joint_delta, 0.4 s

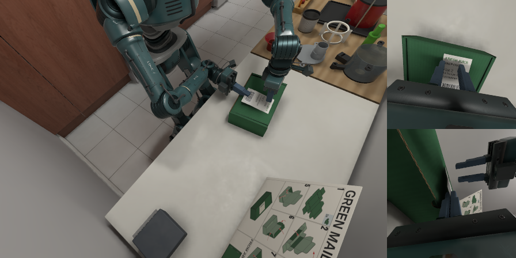R joints 45 17 -107 103 -43 -102 15, 431 -29 95, 99 -7 -8, 8 -1 100, 0. L joints 74 7 -82 72 68 -90 70, 517 -6 124, 8 2 -100, 12 -99 -1, 30. Torso joints 401. Base. Camera 600 -526 710, -35 35 -87, 79 61 -8

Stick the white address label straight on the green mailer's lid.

R500500500499501501501499 L466466484449469540498500 B500500500
